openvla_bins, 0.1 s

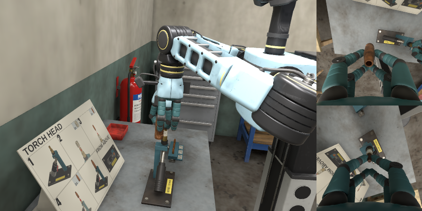R 16 72 893, -7 94 34, 81 25 -53, 3, tips 19 -9 130, 19 10 131, -19 5 130, -19 -4 130. L 23 51 679, -7 94 34, 1 -34 94, 16, tips 19 16 129, 19 -16 130, -19 -5 130, -19 5 130. Base. Camera 602, 7 -94 -34

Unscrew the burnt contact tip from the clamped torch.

131 128 128 132 88 113 0 128 128 128 128 128 128 128 128 128 128 128 128 128 128 128 128 128 128 2 128 128 128 129 128 127 128 128 128 128 128 128 128 128 128
